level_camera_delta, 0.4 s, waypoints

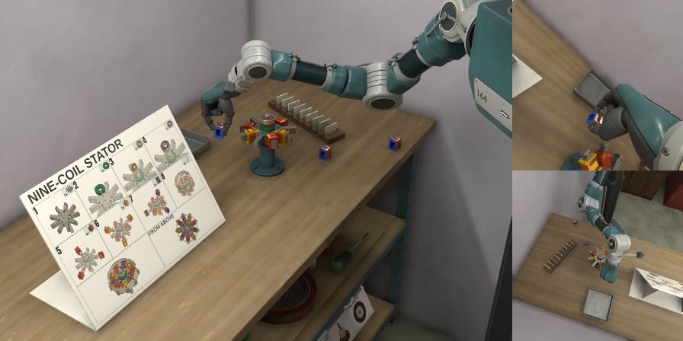R -102 927 1592, 1 100 2, -89 0 46, 9, tips 15 29 124, 16 62 125, 6 44 64, -10 41 57, -21 40 52. Base. Camera 1858, -1 55 83, 100 1 0

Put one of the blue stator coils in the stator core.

R548500422501499499491t501514496i502486496m500501499r500502498l500501499 B500500500
